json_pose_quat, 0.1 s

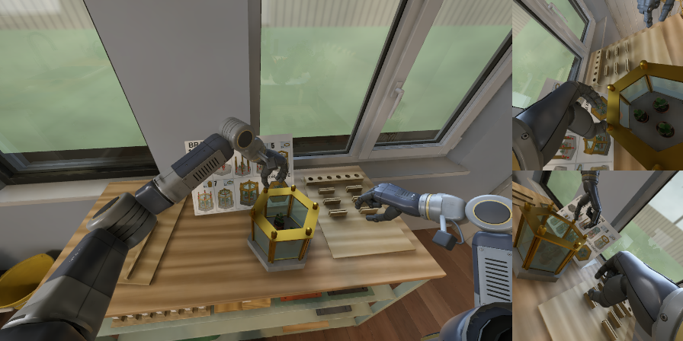R 420 -349 204, 28 20 -94, 76 54 35, 13, tips 15 27 124, 15 66 125, 7 43 74, -10 40 66, -21 40 59. L 555 -104 216, 0 0 -100, -50 86 0, 35, tips 14 -23 124, 23 -74 125, 6 -73 125, -10 -40 66, -21 -40 60. Base. Camera 112 -8 650, 75 -7 -65, -9 -100 0
{"right": {"position": [0.420, -0.349, 0.204], "rotation": [0.079, 0.450, 0.875, 0.158], "gripper": 0.013, "thumb": [0.015, 0.027, 0.124], "index": [0.015, 0.066, 0.125], "middle": [0.007, 0.043, 0.074], "ring": [-0.010, 0.040, 0.066], "little": [-0.021, 0.040, 0.059]}, "left": {"position": [0.555, -0.104, 0.216], "rotation": [0.000, -0.261, 0.965, 0.001], "gripper": 0.035, "thumb": [0.014, -0.023, 0.124], "index": [0.023, -0.074, 0.125], "middle": [0.006, -0.073, 0.125], "ring": [-0.010, -0.040, 0.066], "little": [-0.021, -0.040, 0.060]}, "base": [0.000, 0.000, 0.000]}

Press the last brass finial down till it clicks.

{"right": {"position": [0.422, -0.350, 0.203], "rotation": [0.078, 0.450, 0.875, 0.157], "ring": [-0.010, 0.040, 0.065]}, "left": {"position": [0.558, -0.105, 0.208], "rotation": [-0.002, -0.262, 0.965, -0.002], "gripper": 0.043, "thumb": [0.016, -0.015, 0.126], "index": [0.024, -0.073, 0.125], "ring": [-0.011, -0.040, 0.066]}}
